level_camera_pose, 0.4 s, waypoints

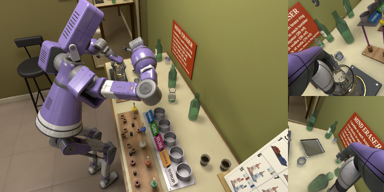R -21 686 995, 0 100 0, 44 -1 90, 96, tips 15 -12 123, 21 106 124, 4 107 125, -13 107 122. L -219 829 1151, 0 100 0, -99 0 14, 31, tips 15 -24 124, 24 -70 125, 6 -70 125, -10 -43 56. Base. Camera 956, -3 69 73, 100 4 0
R495671499500600500544499590096t500500500i500500500m500500500r500500500 L445707538500600500401500514031t500500500i500500500m500500500r500500500 B500500500

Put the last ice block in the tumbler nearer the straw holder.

Rt500500501 L445708538500600500401500513036t499503500i500497500m500497500r500502500
